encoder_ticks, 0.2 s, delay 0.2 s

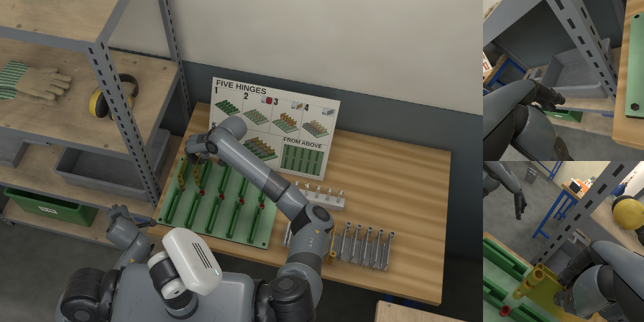R joints 55 23 -48 83 74 -66 -27, 589 86 159, 0 5 -100, 13 99 5, 0, tips 16 41 123, 24 55 124, 6 55 124, -14 42 56. L joints -26 26 -20 132 -17 -79 60, 386 294 56, 0 0 -100, -82 -57 0, 96, tips 17 13 122, 29 -106 123, 6 -107 125, -18 -107 121. Torso joints 783. Base. Camera -193 -179 1537, 50 8 -86, 11 -99 -3
2675,2308,1498,2997,2894,1303,1739,0,16,41,123,24,55,124,6,55,124,-14,42,56,1749,2339,1820,3551,1850,1150,2729,96,17,13,122,29,-106,123,6,-107,125,-18,-107,121,783,0,0,2048

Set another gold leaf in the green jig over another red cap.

2665,2309,1491,2997,2885,1311,1735,0,21,66,111,23,42,118,6,43,118,-13,42,56,1749,2339,1820,3552,1850,1150,2729,96,17,13,122,29,-106,123,6,-107,125,-18,-107,121,783,0,0,2048
